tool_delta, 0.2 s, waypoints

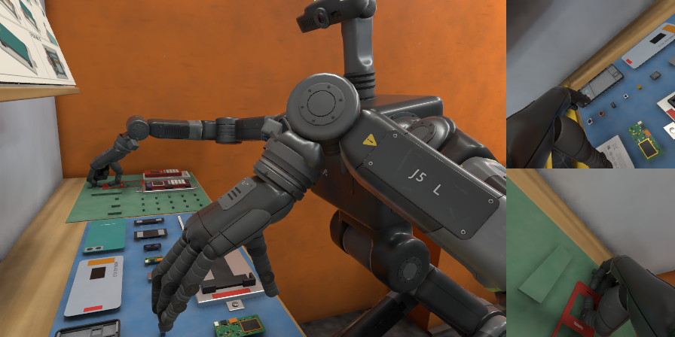R -470 317 1035, -7 99 13, -93 -2 -37, 5, tips 18 32 106, 19 60 108, 6 43 69, -10 40 61, -21 40 55. L -29 219 324, 1 100 0, 95 -1 30, 96, tips 15 12 123, 21 -106 124, 4 -106 125, -13 -107 122, -28 -104 102. Base. Camera 316, 1 23 97, 100 -3 0

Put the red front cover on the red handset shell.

R500500500499502500495t500503499i500496498m500500498r500500498l501501499 L500500499501500500500 B501500500
